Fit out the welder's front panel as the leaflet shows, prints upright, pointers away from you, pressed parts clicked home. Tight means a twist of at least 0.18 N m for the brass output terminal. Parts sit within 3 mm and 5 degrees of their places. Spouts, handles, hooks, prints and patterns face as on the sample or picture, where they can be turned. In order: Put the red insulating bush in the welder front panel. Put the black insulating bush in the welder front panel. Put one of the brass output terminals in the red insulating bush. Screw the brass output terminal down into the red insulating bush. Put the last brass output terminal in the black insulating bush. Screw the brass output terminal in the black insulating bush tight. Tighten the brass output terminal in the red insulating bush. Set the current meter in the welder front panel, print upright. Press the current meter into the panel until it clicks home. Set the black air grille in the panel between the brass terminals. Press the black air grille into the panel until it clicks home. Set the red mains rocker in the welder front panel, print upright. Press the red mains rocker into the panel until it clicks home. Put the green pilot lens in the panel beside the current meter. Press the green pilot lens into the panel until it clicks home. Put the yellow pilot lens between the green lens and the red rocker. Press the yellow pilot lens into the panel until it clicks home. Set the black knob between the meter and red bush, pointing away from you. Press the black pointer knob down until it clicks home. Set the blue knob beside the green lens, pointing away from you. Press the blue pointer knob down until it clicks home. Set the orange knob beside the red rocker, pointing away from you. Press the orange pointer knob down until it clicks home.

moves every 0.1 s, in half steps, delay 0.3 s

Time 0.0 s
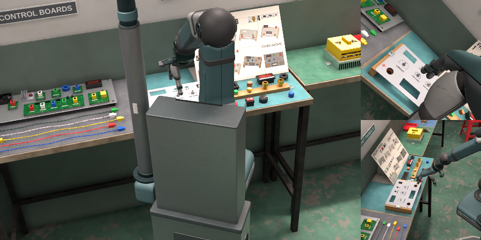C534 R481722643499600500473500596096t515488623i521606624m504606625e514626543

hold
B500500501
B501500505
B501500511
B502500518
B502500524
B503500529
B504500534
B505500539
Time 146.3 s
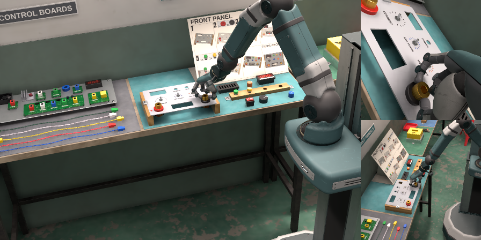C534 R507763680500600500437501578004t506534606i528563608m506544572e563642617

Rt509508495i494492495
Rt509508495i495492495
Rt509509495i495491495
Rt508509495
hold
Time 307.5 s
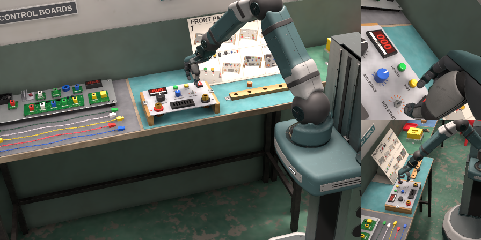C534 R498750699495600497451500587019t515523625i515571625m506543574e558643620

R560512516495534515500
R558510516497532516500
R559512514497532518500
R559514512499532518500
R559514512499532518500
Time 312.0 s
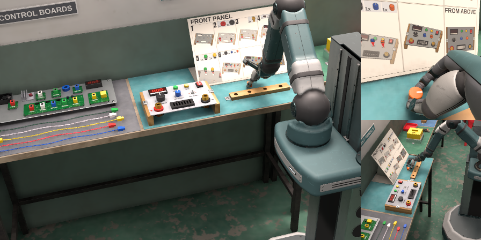C534 R557773725453585524546500589008t515531624i516564625m507543570e577655640

R500500500497494493500m500500497
R498500502496490489500
R497498504492486485500m500500497
R497498504491480480500
R497500504491478478500
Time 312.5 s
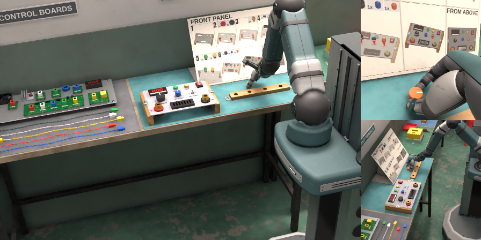C534 R557773725457588520541500591008t515530624i515563625m507544566e577655640

R496500501491476478500m500501499
R496500501494474477500
R496500501496472477500
R496502501496472477500
R496502501496470477500
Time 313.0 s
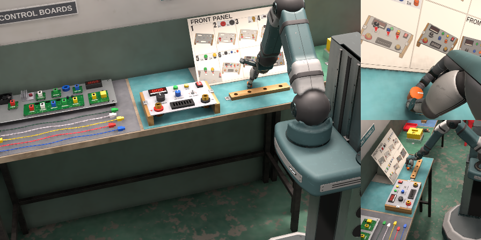C534 R557773726471595507523500597008t516531624i515563625m507544563e576654640

R496502501498470477500
R496502501500468478500
R496502499500468476500
R496502499502466476500t498510497m500501499
R496502499504466476500
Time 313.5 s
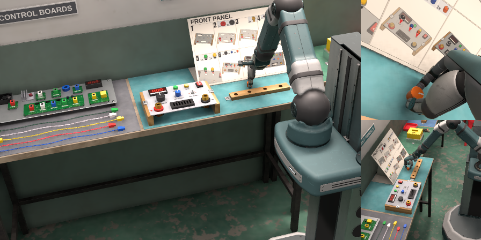C534 R556773726490600500497500600008t517531624i515563625m507544563e575655640

R496502499506466477500
R494502497506468479500
R494502497508468479500
R496502497510468479500
R497502495510470479500
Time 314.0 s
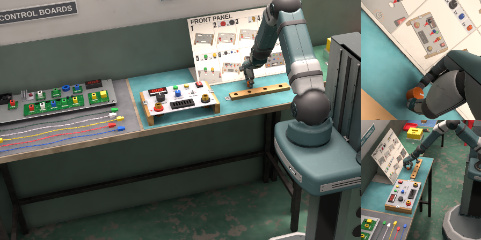C534 R556773726511599504467500594008t515531624i515564625m507545562e574655640

R497502495511470480500
R499504496513472480500
R499504496513474480500
R499504496513476482500
R499502496513480484500
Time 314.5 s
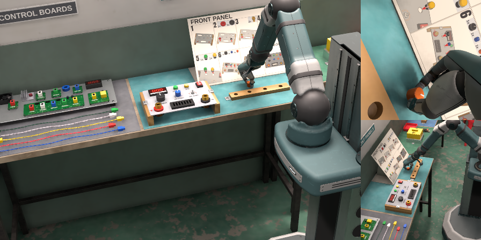C534 R556773726527595519443500582008t515532624i515564625m507545562e573654639

R499502496510484487500t500507498i501492498
Rt500502499i500497499
R500500500502498498500t500499500i500501500
Rt500497500i500503500
Rt500495500i500505500
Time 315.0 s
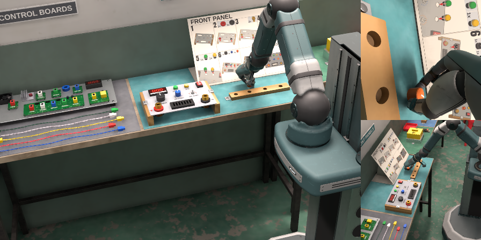C534 R556773725534588533430500572009t515531624i515564625m507545562e572654639

Rt500492500i500506500m500499505
Rt500494500i500504500m500498507
Rm500498507
R500498500497504504500m499500506
R502498502493510507500m499500505
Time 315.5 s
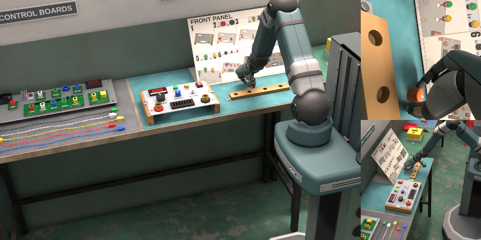C534 R556773725534588533430500572019t515524624i515571625m507544567e572654639

R504496503490516513500m500500502
R504498503487520516500m500500502
R504498503487524518500
R503498505487526518500
R503498505489528518500
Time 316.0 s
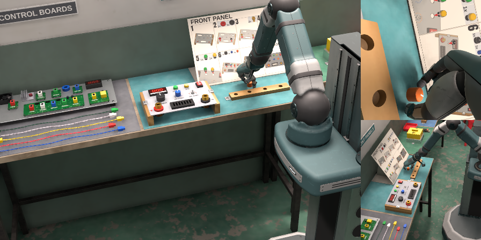C534 R556773725529593523438500578020t514523624i515572625m506543573e573654639

R504498503489528518500
R504498503490528521500
R504498503490530521500
R504500503492532521500
R504500501494532521500
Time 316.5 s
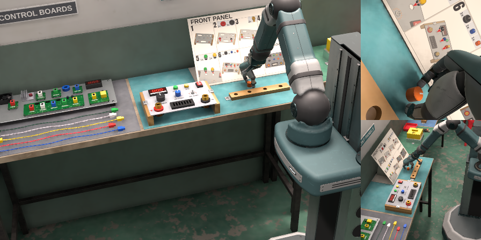C534 R556773726516598507459500591020t514523624i515572625m506543574e574654639

R504500501496532522500
R504498501496532522500
R504500501496530522500
R504500499498530522500
R504500499501526518500
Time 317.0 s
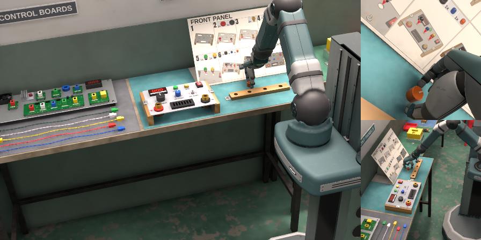C534 R556773726497600500487500599020t514523624i515572625m506543574e575655640

R504500499501522516500
R504500501500514510500
R502500500
hold
Rt501502500i500497500
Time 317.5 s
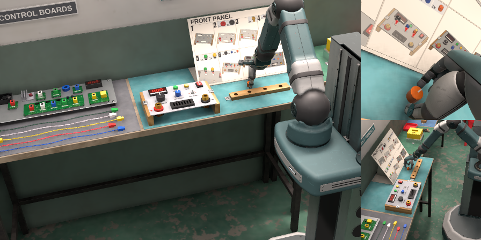C534 R557773726482598502509500600020t514523624i515572625m506543574e576654640

Rt501504500i500495500
hold
Rt500503500i500495500
Rt500503500i500495500
Ri500495500
Rt500503500i500495500
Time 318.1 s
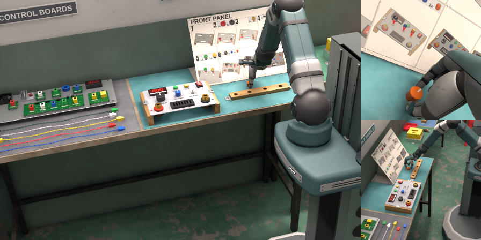C534 R557773726482598502509500600014t515526624i515567625m506543574e576654640

Rt500503500i501495500
Rt500502500i500497499
Rt500506499i501493498m500500498
Rt501510497i501491496m500500497
Ri501491497m500500497
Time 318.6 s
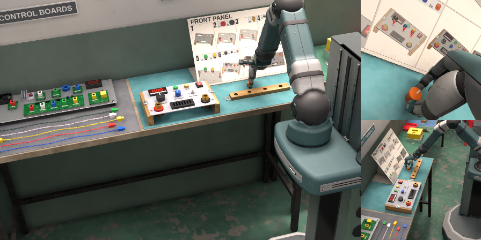C534 R557773726482598502509500600010t515528624i516562626m506543574e576654640

Rt501511497i502490497m500500497
Rm500500497
Rm500500497
Ri501490497m500500497
R498500500501494496500
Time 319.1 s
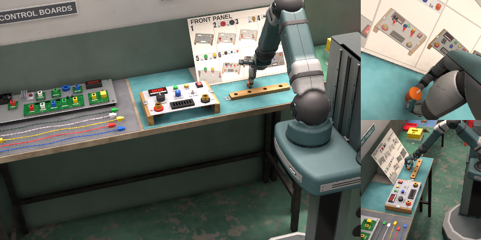C534 R557773726482598502509500600008t515529624i516561625m506544570e576654640

R498502500500488490500m500500497
R498502500498480486500
R498502502499474482500m500500497
R496502499501472480500
R496502499501472480500
